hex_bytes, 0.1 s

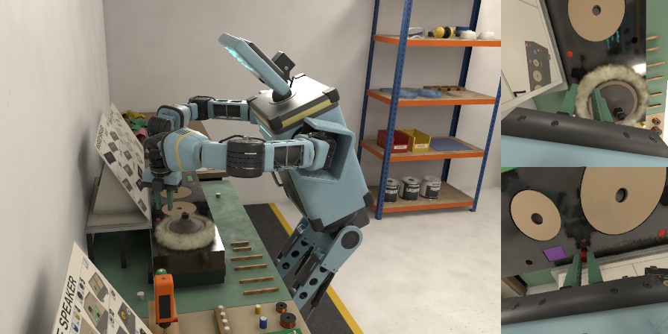R -358 670 1693, -13 99 -3, 23 0 -97, 12. L -252 622 1333, 2 99 14, 98 1 -19, 27. Base. Camera 835, 1 34 94, 100 -3 0

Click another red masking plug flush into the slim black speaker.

800800800800800800FFF6FB8187CF82281C710C12800800800
